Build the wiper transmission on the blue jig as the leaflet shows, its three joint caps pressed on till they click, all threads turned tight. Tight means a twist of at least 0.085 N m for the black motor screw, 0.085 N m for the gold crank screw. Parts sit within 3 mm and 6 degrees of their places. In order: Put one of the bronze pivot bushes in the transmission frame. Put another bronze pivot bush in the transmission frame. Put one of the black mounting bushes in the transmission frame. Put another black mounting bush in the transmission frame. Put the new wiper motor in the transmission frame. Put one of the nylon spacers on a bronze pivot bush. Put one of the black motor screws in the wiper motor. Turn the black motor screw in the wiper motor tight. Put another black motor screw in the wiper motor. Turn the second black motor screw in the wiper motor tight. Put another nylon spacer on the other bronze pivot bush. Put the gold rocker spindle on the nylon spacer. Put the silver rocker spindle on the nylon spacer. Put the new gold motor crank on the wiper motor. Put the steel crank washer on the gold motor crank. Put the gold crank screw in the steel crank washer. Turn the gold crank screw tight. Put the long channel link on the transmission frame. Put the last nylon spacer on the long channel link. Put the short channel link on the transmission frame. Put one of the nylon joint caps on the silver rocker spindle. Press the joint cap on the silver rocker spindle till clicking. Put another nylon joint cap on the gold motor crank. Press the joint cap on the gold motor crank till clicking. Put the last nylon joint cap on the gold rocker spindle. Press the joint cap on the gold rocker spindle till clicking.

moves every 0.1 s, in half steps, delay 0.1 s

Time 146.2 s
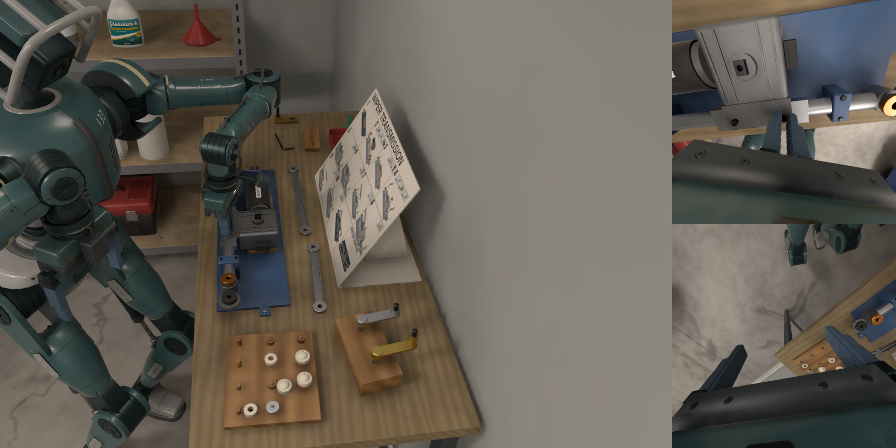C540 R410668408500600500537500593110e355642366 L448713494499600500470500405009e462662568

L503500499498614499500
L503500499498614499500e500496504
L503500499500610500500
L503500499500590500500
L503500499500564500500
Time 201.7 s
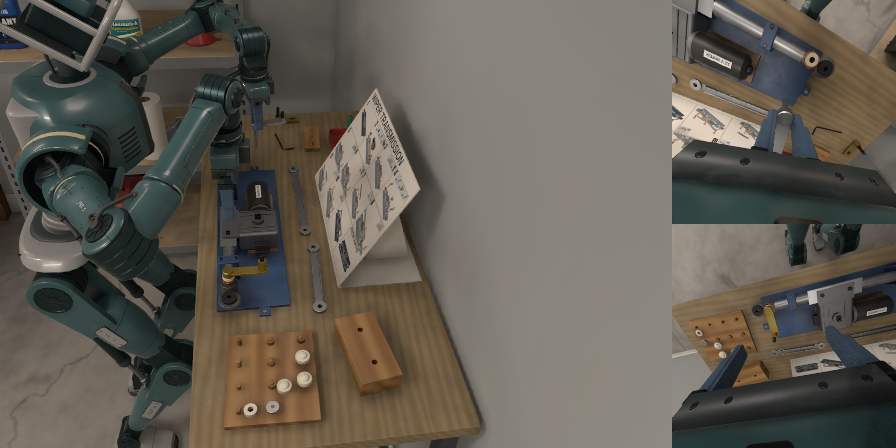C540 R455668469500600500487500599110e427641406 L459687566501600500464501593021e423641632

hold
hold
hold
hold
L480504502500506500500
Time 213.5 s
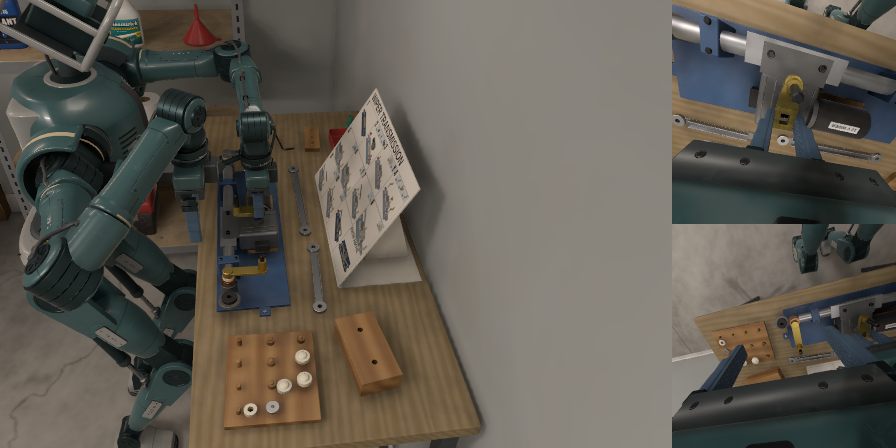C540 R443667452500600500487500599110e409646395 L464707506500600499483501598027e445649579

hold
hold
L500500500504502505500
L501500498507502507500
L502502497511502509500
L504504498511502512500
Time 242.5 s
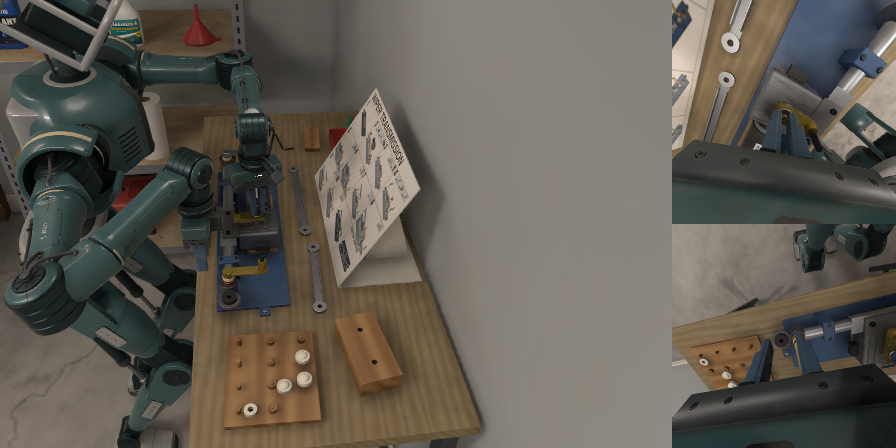C540 R443694452500600500487500599032e402656392 L464707506500600500410499457009e445655579

L503500499500500500508
hold
hold
L498500499500492500500
L498500499500452500500
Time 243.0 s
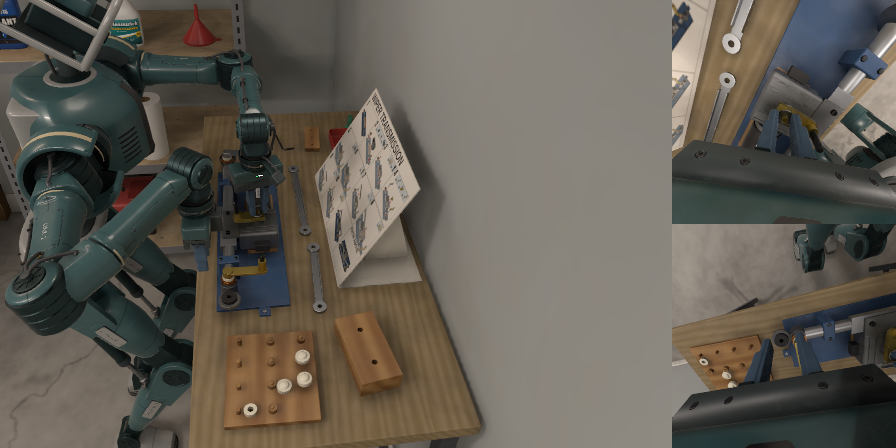C540 R443694452500600500487500599032e402656392 L464707506500600500410500457017e445655579

L500498500500410500500
L500498500500392500500e500496500
L500500500500388500500
L500500500500386500500e500496500
L500502500500386500500
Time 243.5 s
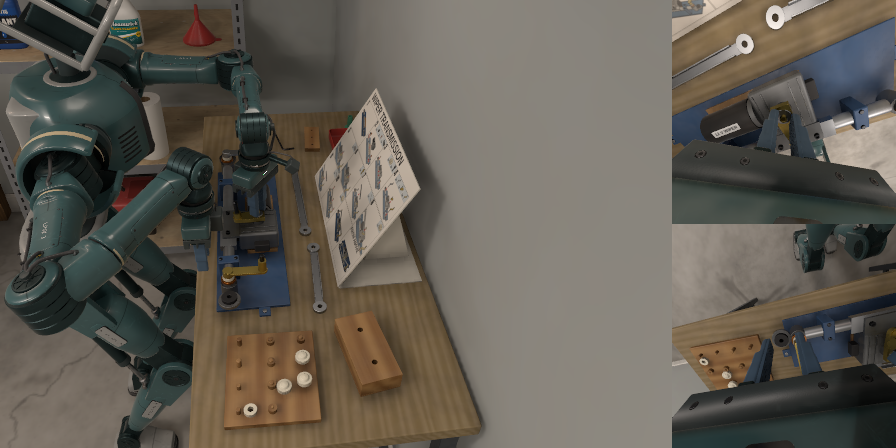C540 R443694452500600500487500599032e402655392 L464707506500600499465499406017e445655579

L500500500500386500500e500496500
L500500500500386500500
L500500500500386500500e499490502
L500500500500386500500
L500498500500386500500
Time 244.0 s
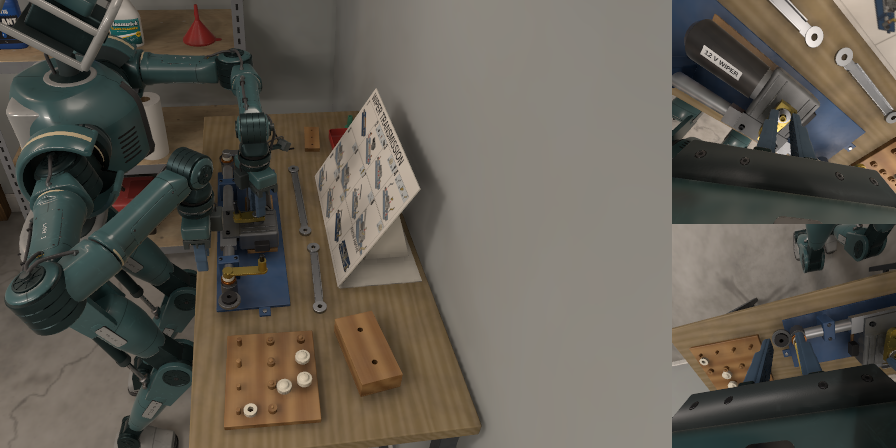C540 R443694452500600500487500599032e402656392 L464707506500600499565500424017e445654579

L500500500502386501500
L500502500502386501500
L500500500500386500500e500496500
L500500500500386500500
L500500500500386500500
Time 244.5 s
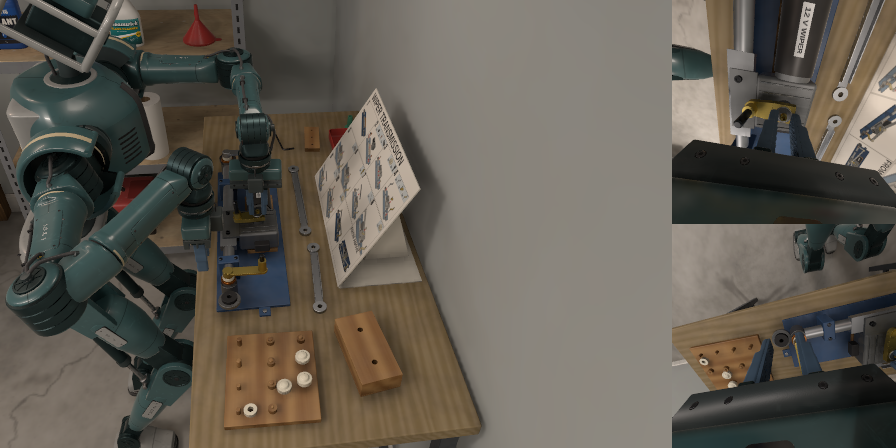C540 R443694452500600500487500599032e402656392 L464707506500600500598500520017e445654579

L500500500500386500500e499490502
L500500500500386500500
L499500502500386500500
L500500500500386500500
L500500500500386500500e499490502
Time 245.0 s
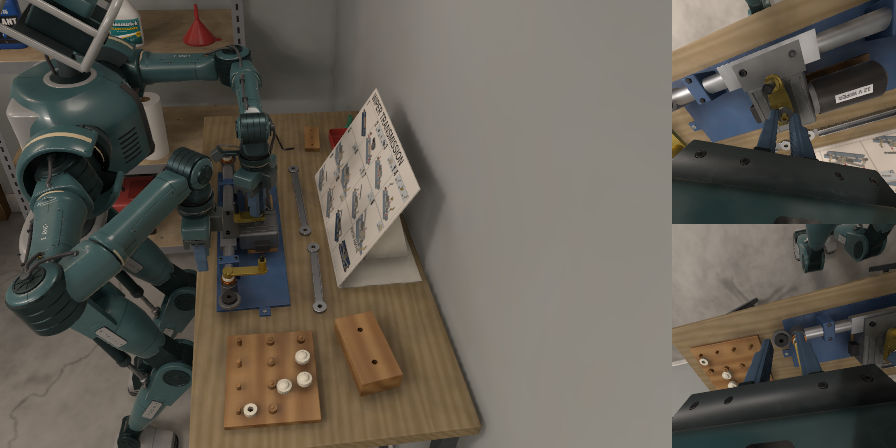C540 R443694452500600500487500599032e402656392 L464707506500600499530501596017e445652579

L500500500500386500500
L500500500500386500500
L500500500500386500500
L500500500500386500500
L500500500500390500500e499490497
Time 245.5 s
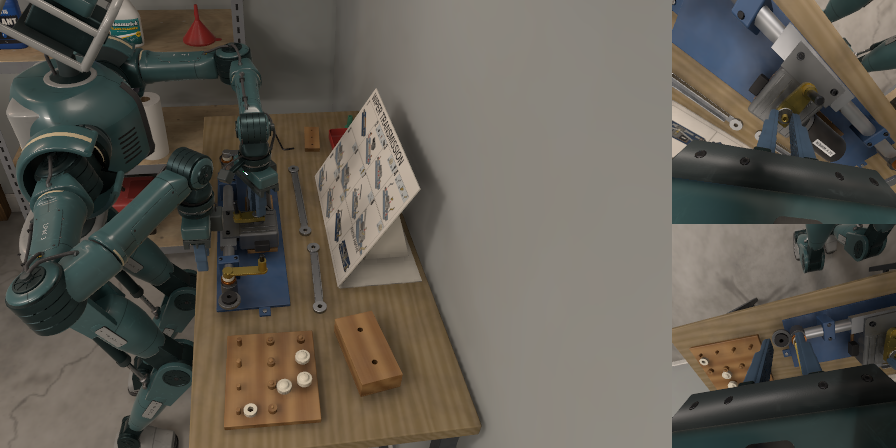C540 R443694452500600500487500599032e402656392 L464707506500600499431500572017e445651579

L500500500500410500500
L500500500500434500483
L500500500500464500500
hold
hold
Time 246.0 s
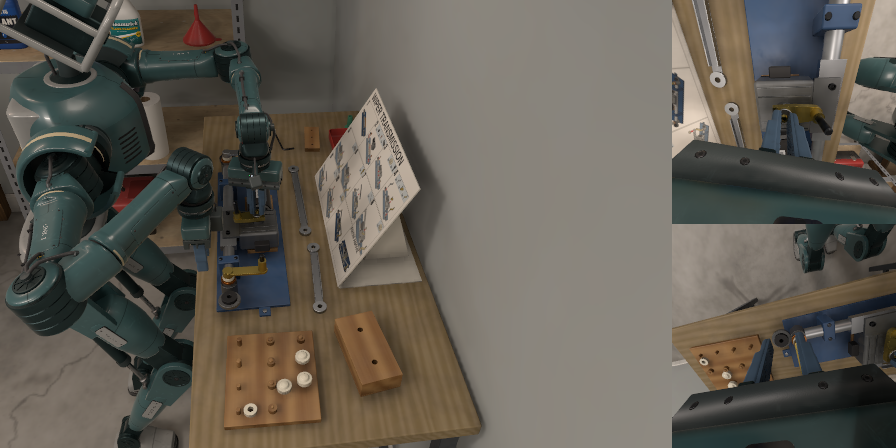C540 R443694452500600500487500599032e402656392 L464707506499600499400499508009e445650579

L503500499500508500500
L503500499500548500500
L503500499500590500500
L503500499498612499500e501502498
L503500499498616499500
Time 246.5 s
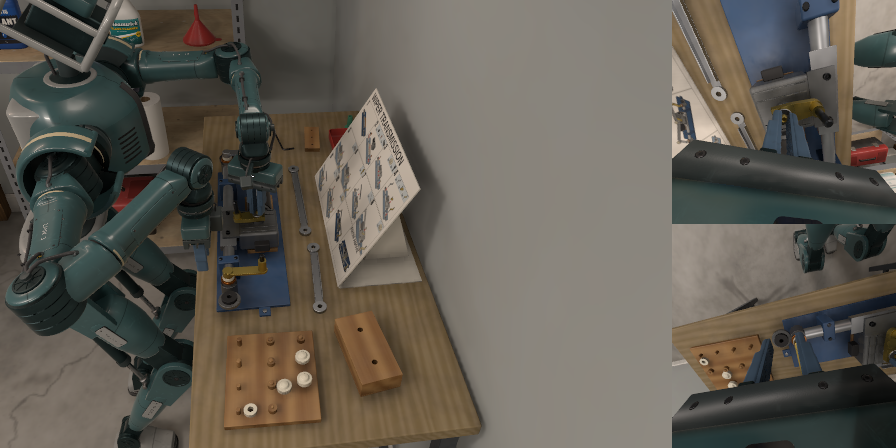C540 R443694452500600500487500599032e402656392 L464707506499600500408499540008e445651578

L503500499498616499500
L503500499500616500500
L503500499498616499500e501504498
L503500499498616499500
L503500499498616499500
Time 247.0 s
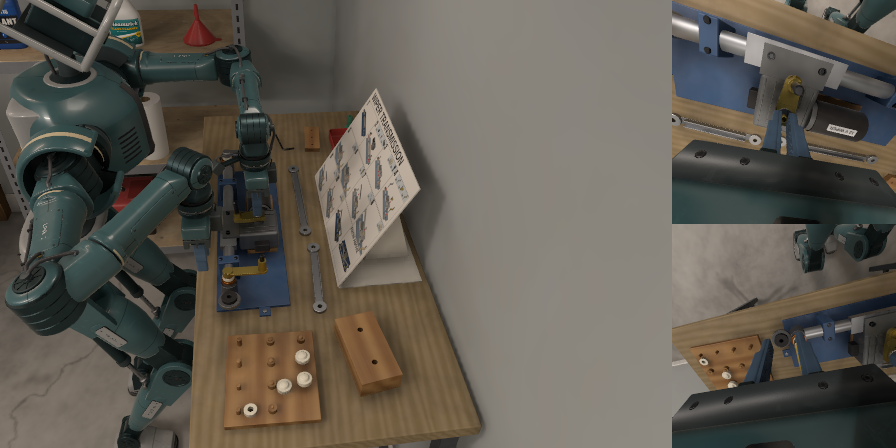C540 R443694452500600500487500599032e402656392 L463707506499600500490500600008e445652579

L503500499500616500500e500504500
L504500498500616500500
L504500498498616499500e500502500
L504500498498616499500
L504500498498618499500
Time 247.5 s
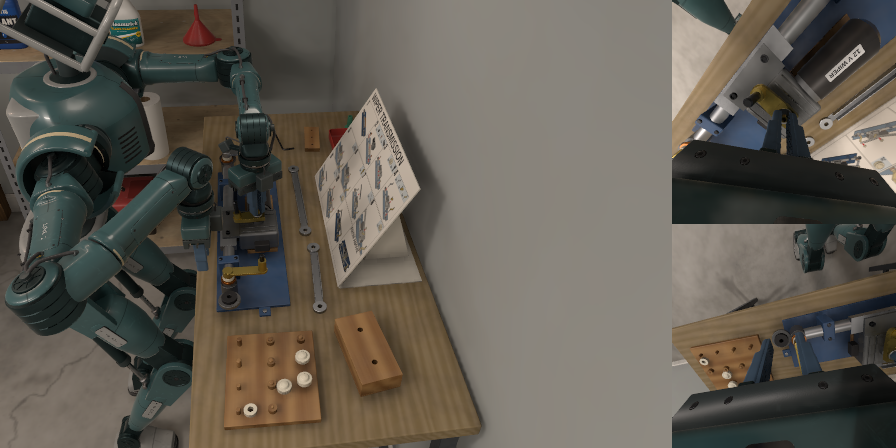C540 R443694452500600500487500599032e402656392 L463707506499600500582501557008e445653579

L502500497498618499500e500502500
L502500497498616499500
L502500497498616499500
L502500497498616499500e500500500
L501500498498616499500
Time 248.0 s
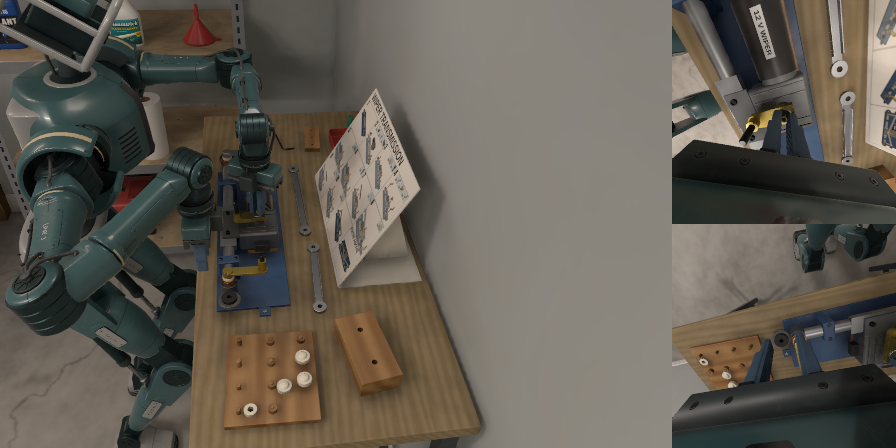C540 R443694452500600500487500599032e402656392 L464707506499600500589500455008e445655579

L501500498500616500500
L501500498500616500500
L501500498500614500500e500502500
L501500498499616502500
L501500498499614502500e500500500
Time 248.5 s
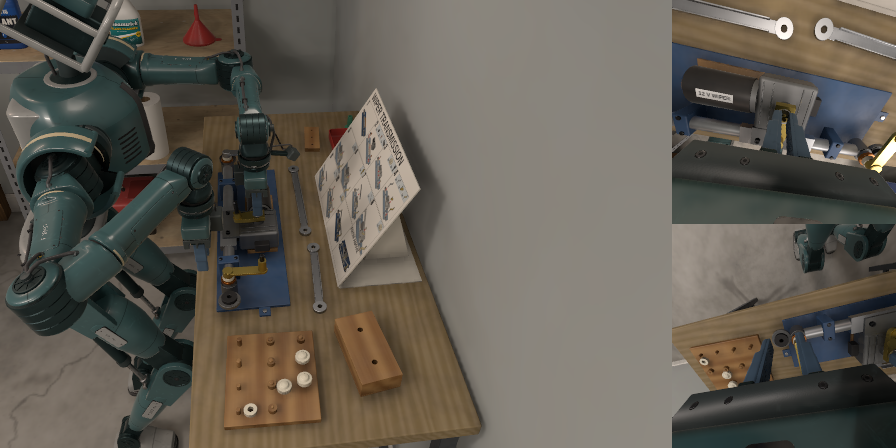C540 R443694452500600500487500599032e402656392 L464707506500600500503500400008e445655579

L501500498498614499500
L501500498498610499500
L501500498500590500500
L501500498500566500500e499494502
L501500498498536499500
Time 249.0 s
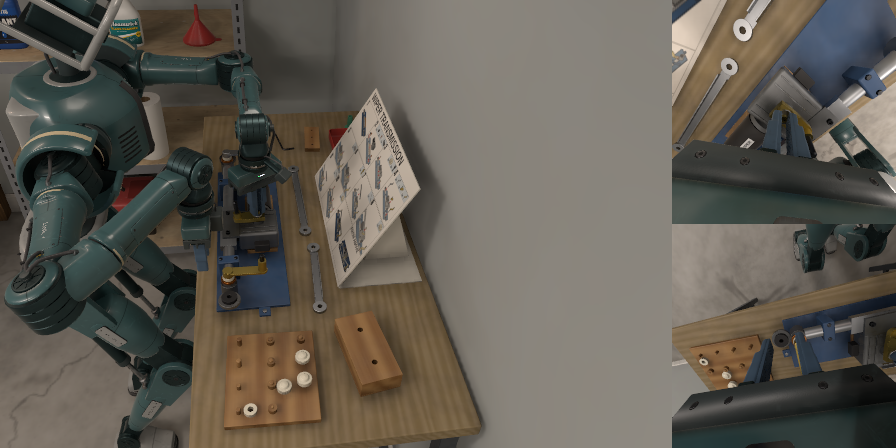C540 R443694452500600500487500599032e402655392 L464707506500600500418500443008e445656578

hold
hold
hold
L503500499500498500510
L503500499500498500509
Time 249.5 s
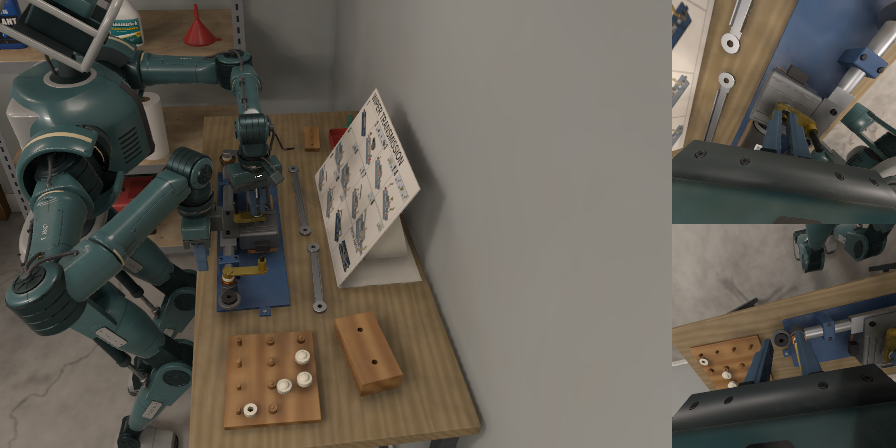C540 R443694452500600500487500599032e402656392 L464707506500600500409500457008e445655579

L500500500
hold
L500500500500474500500
L500500500500430500500
L500498500500398500500
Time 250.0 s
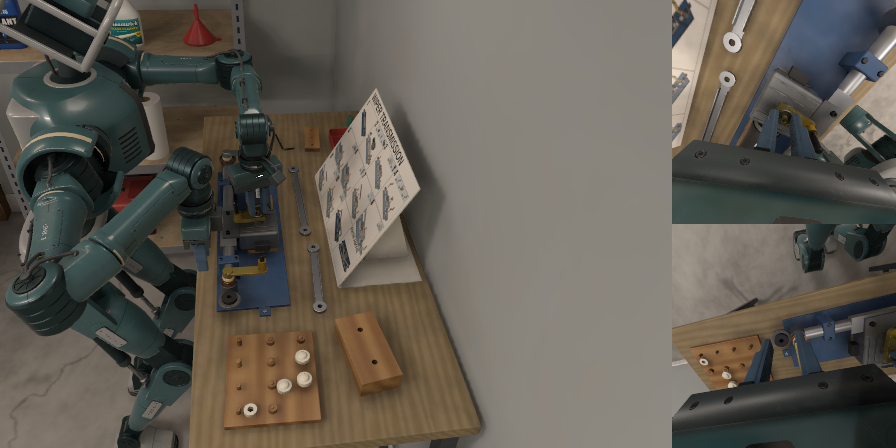C540 R443694452500600500487500599032e402656392 L464707506500600500413500450017e445655578

L500498500500388500500
L500500500500386500500e500496500
L498502499500386500500
L500500500500386500500
L500500500500386500500e499492502
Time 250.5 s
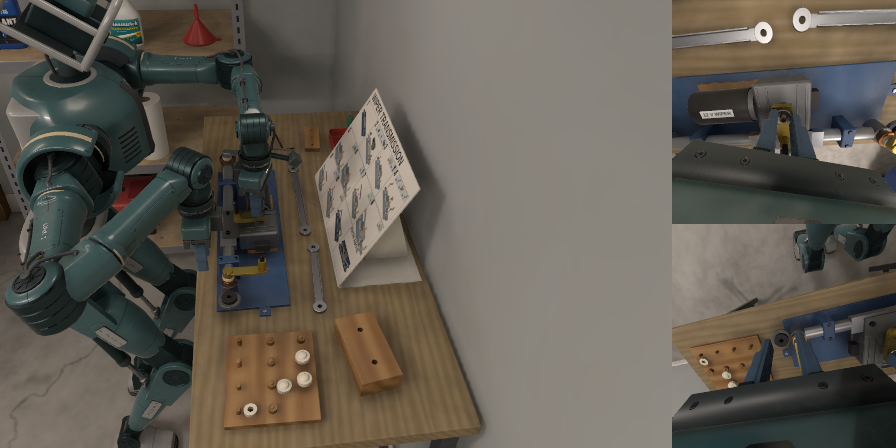C540 R443694452500600500487500599032e402656392 L464707506500600500496500400017e445655578

L500500500500386500500
L500500500500386500500
L500500500500386500500
L500500500500386500500
L500500500500386500500e500492500
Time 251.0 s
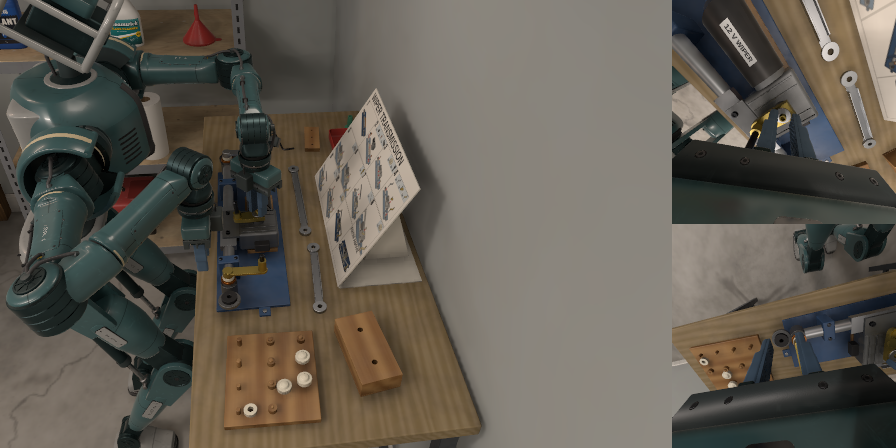C540 R443694452500600500487500599032e402656392 L464707506500600499586500449017e445654579

L500500500500386500500
L500500500500386500500
L499502502500386500500
L500500500500386500500e499492502
L500500500500386500500
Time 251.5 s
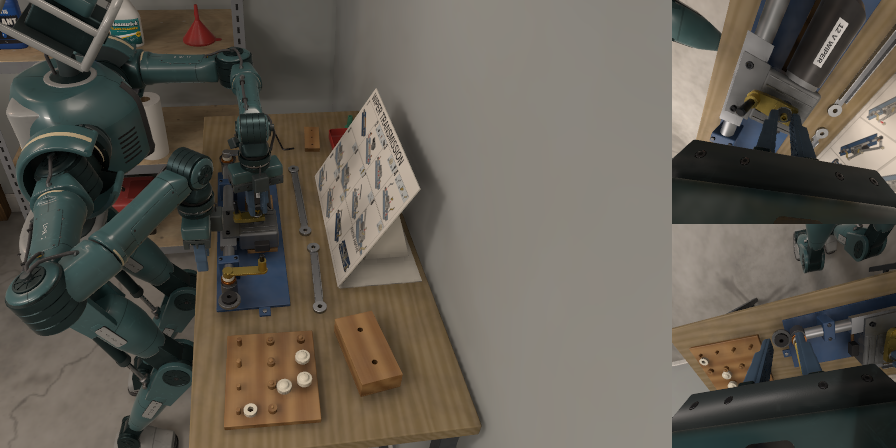C540 R443694452500600500487500599032e402656392 L464707506500600499586500550017e445654579

L500498500500386500500
L500500500500386500500
L500500500500386500500e499492502
L500500500500386500500
L500500500500386500500
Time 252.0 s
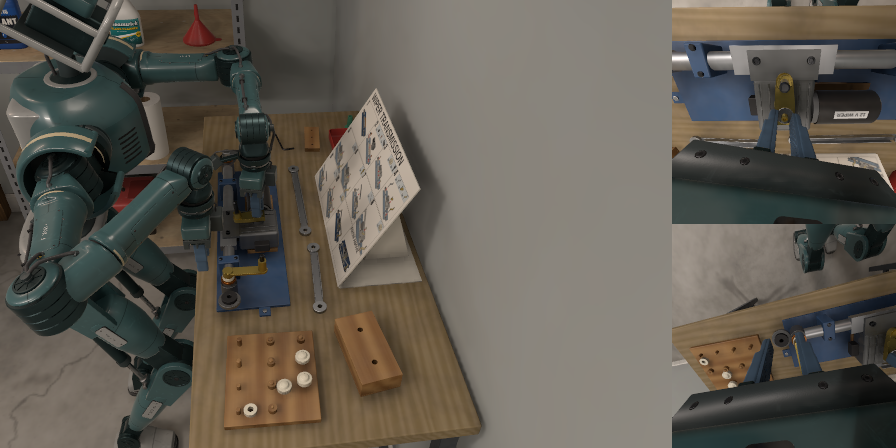C540 R443694452500600500487500599032e402656392 L464707506500600500498500600017e445652579

L500500500499386502500e499492502
L500500500500386500500
L500500500500386500500
L500500500500398500500
L500500500500420500500
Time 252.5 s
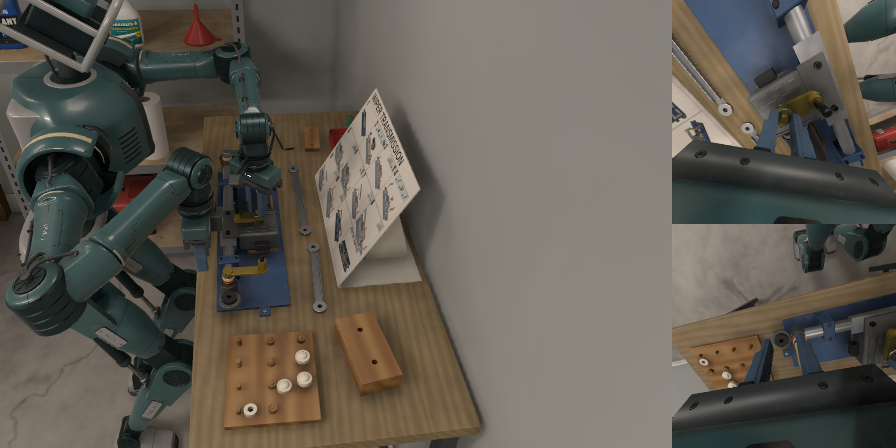C540 R443694452500600500487500599032e402656392 L464707506500600500417500555017e445650579

L500500500500450500483
L500500500500478500500
hold
hold
L503500499500526500500e499496502
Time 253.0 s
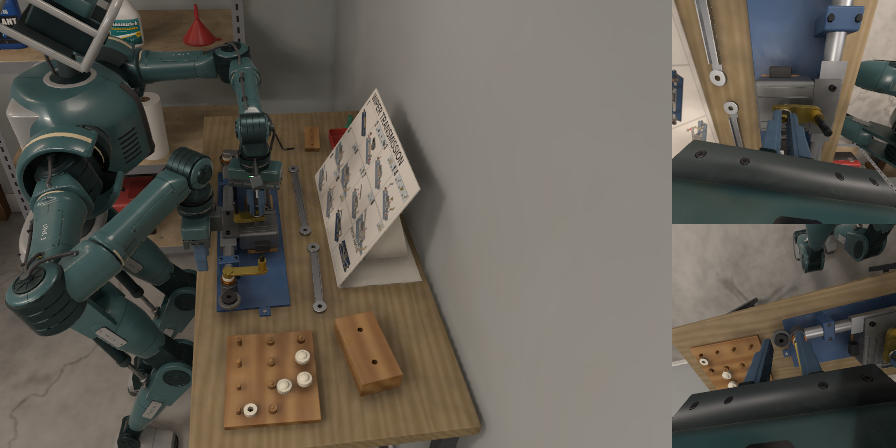C540 R443694452500600500487500599032e402656392 L464707506499600499400499507009e445650579

L503500499500572500500
L503500499500604500500
L503500499498614499500e501506503
L503500499498616499500
L503500499498616499500
